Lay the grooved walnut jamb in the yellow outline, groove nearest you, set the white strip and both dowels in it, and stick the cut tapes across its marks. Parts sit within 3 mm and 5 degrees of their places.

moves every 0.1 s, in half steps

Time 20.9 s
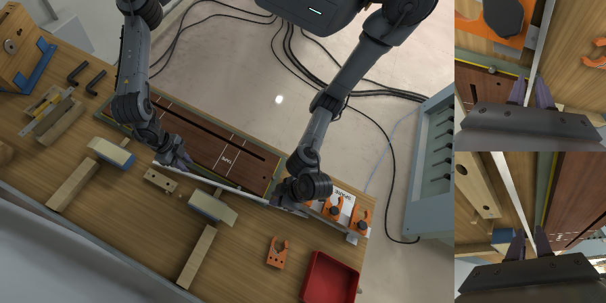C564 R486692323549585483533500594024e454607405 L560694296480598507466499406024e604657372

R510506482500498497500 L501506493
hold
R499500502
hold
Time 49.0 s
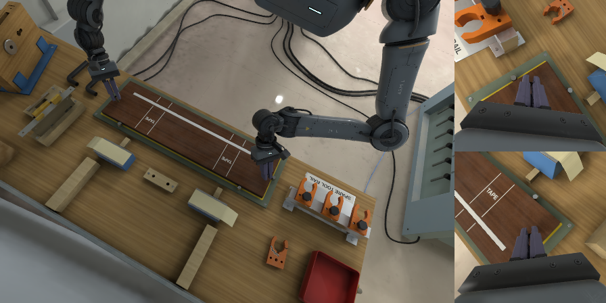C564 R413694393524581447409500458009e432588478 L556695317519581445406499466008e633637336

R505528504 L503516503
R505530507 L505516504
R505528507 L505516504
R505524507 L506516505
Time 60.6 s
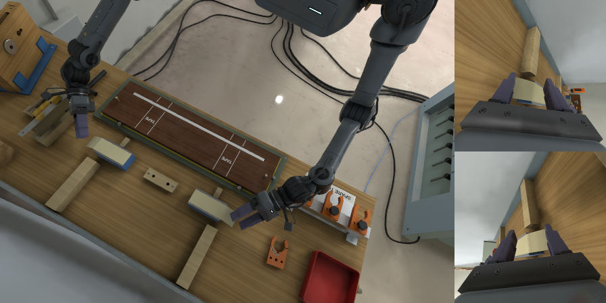C564 R394691348513542410446579529059e439616450 L526691277418541461446421529058e629654363

R509530495 L491532505
R515518491 L482520509
R520508488 L477508512
R522500489 L480498512
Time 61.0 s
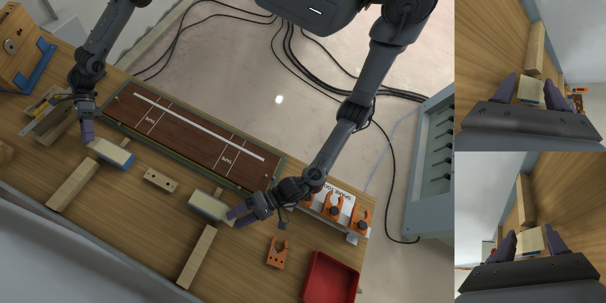C564 R397696346513541410446579529059e441618448 L523696279418542461446421529058e627655364

R514490493 L488488508e491504508
R503482500 L497482503
R496474502 L503474497
R495470503 L507470495
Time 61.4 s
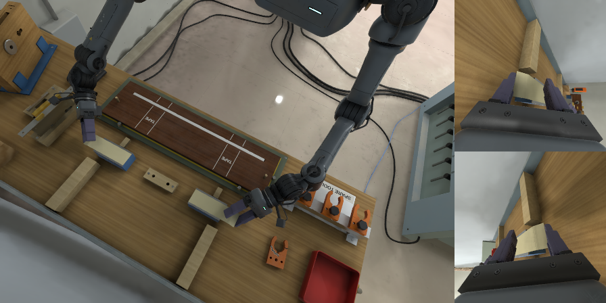C564 R398692346512542410446579529059e439616451 L521692280418542461446421529058e626655365

R497466500 L504468498
R500468500500500500460 L500470500500500500460
R500482500500500500460 L497482500500500500460
R500494500500500500460 L499494502500500500460
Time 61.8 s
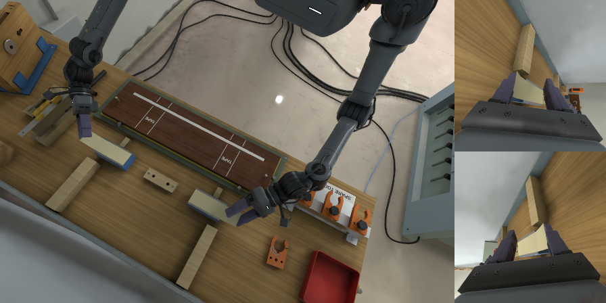C564 R398686346512542410446579529059e437613455 L522686279418542461446421529058e627655364

hold
L500500500500500500463
R500500500500500500468
hold
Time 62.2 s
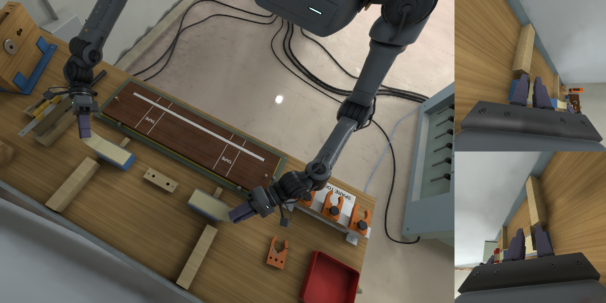C564 R398686346512542410446579529017e437612455 L522686279418542461446421529014e628655364

hold
hold
R501502498506496502500 L499502502501504493500
R504502498511494506500 L497502503504510485500
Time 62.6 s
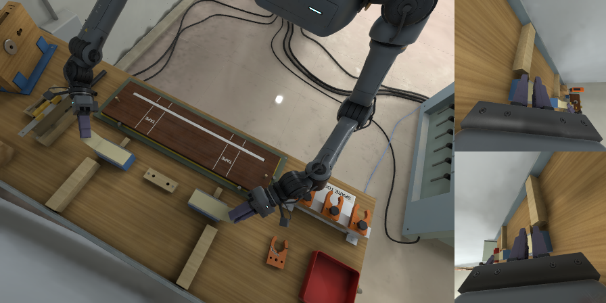C564 R399686346513543411445578530014e437612454 L522687280418544462445422530014e628654363

R504500495520488511500 L493500502507516475500
R508500496529484516500 L492500504508522465500
R508498494533482519500 L491500505509526461500e468468425
R508502496536480519500 L495502506510526456500e453460422
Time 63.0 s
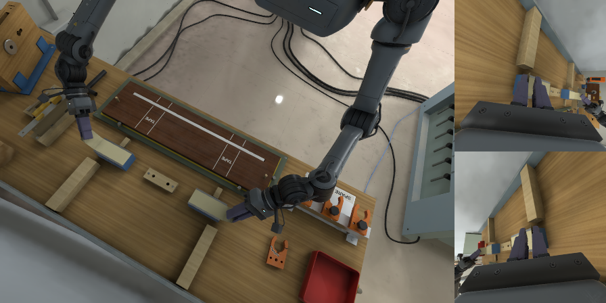C564 R400686345516561422434565537014e433604450 L520687281426564477433435535014e624649350

R508502499537482518500 L495504509512524453500
R508502499539484519500 L495502506514520452500
R508504499542486519500 L496504507515518453500
R506504499540490517500 L498504506515514453500
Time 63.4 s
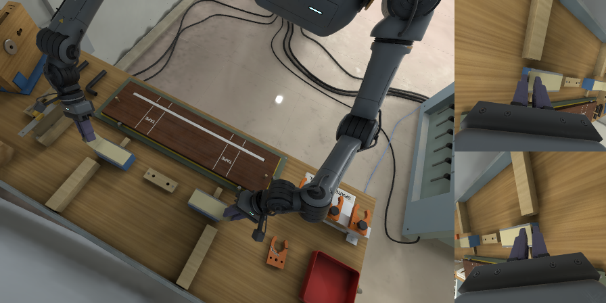C564 R402687345514583446421543544014e433595438 L519688282451587494420457542014e609638334

R506504499534492515500 L498502506513512459500
R506502499528492513500 L496500507511510468500
R506502502524494512500 L497500510510508472500e441426459
R504502501519496508500 L498500509507508475500e453420459
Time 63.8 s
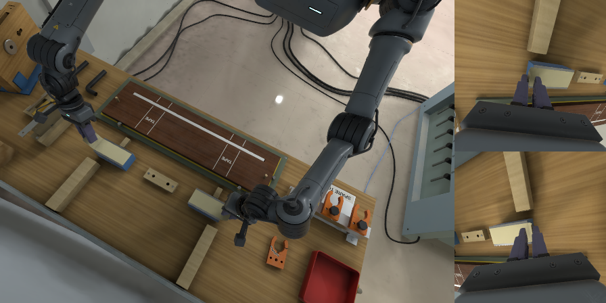C564 R403688345508594466415524547014e435590425 L518688284475597505414476545014e593623324

R503500500515496507500 L504500498505504481500e463432470
R503500500509498505500 L504500498503502490500
R502502501504500501486 L502500501501500496486
hold
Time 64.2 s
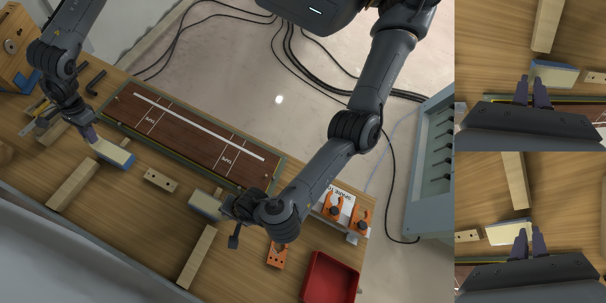C564 R403688345505596473413517547014e437589420 L519688284485599508413483546014e588613320

R500500500
hold
hold
hold
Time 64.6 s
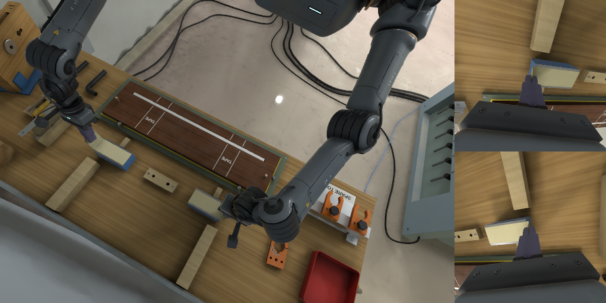C564 R403687345505596474413517547000e437589420 L519688284485599508413483547000e588613321

hold
hold
hold
R509496495500500503500 L491496505
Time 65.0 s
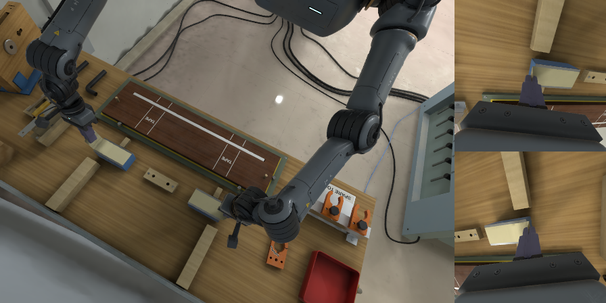C564 R403688345505596474413518547000e438589420 L519688284485599508413483547000e588613321

R520492488502500504500 L480490509500500497500
R527488486503500505500 L470486514497500495500e469476500
R531486484503500505500 L466484516497500495500e467470499
R532484483503500505500 L466484516497500495500
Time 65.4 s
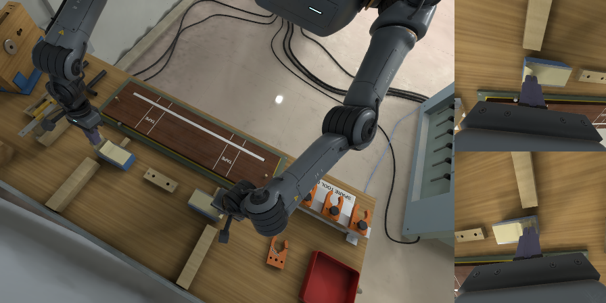C564 R409685342502597475413514547000e437587421 L513685287488599506413486547000e582609321

R532484483503500505500 L466484516497500495500
R532480483503500505500 L466478516498500493500e456464510
R528478484503500505500 L469476513497500495500e461456504
R520476488502500504500 L478474508e474460497
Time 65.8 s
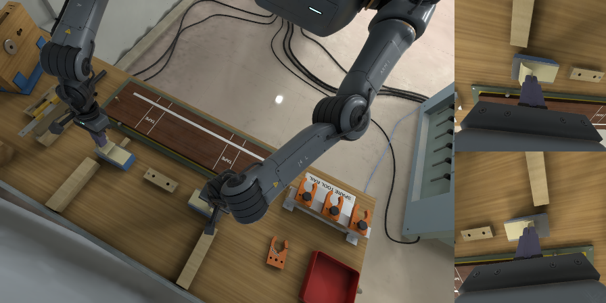C564 R415681338497597478412508548000e437585419 L506681291493600504412491547000e573602323

R515476491502500504500 L486474504498500499500e485466496
R511476493 L490476502498500499500e488472495
R509480495 L490480502498500499500e488476498
R507480495 L490480502498500499500e490478500
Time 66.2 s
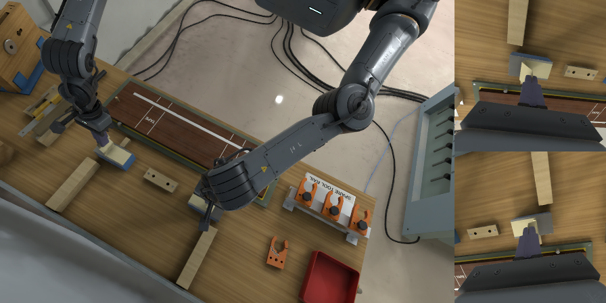C564 R418676337495598479412506548000e437582419 L504676292494600504412493547000e570595322

R508480496502500501500 L489480504e491480498
R509480495 L490480502498500499500e494478501
R509480495e500482497 L492480504e493480499
R509482495500500503500 L489480504e492482501
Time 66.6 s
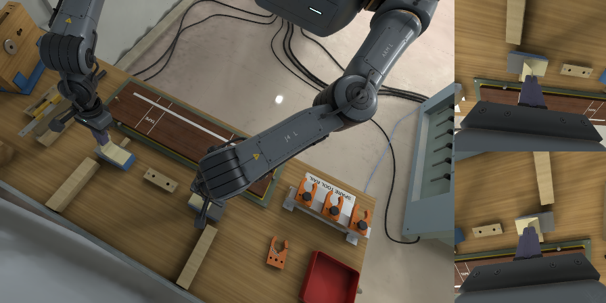C564 R420672336495598479412505548000e437579418 L502672293495600503412494547000e568590322

R509480495 L489482504498500499500e493482505
R509480495 L492480504e493480502
R507480495 L492480504498500499500e493480502
R507482495 L492478504e492480501
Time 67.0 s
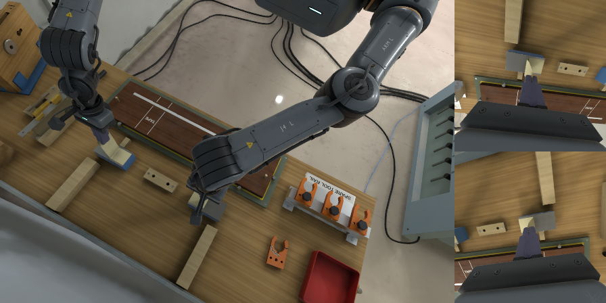C564 R422668335494598479412504548000e437576418 L500668294496600503412495547000e566586323

R507478495502500501500 L492480504e494482501
R507480495 L492482504498500499500e492482504
R508482496 L493482502e493482505
R505484497499502502500 L493482502e493484502
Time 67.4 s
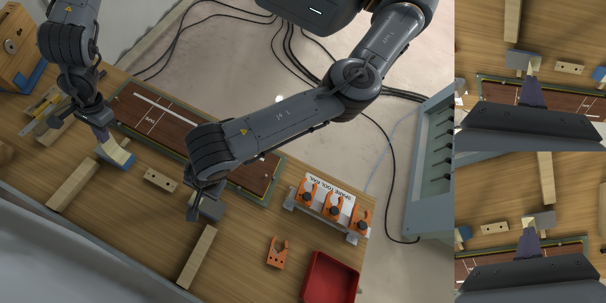C564 R424663334493598480412503548000e438574417 L498663295497600502412496547000e564582324

R505484497500502503500 L494482501498500499500e493484505
R505482497 L494480501e496482505
R505480497 L493480502e495482503
R505476497502500501500 L493478505498500499500e492480504
